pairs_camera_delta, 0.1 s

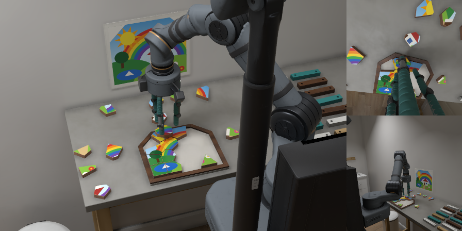R -25 23 1688, 2 77 64, 27 -62 74, 53. Base. Camera 1947, -2 -76 -64

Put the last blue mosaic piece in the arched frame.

position x=-2 y=-1 z=+1 rotation rx=+0.2 ry=-0.2 rz=+0.1 grip=+4 | base forward=+0 left=+0 turn_left=+0.0
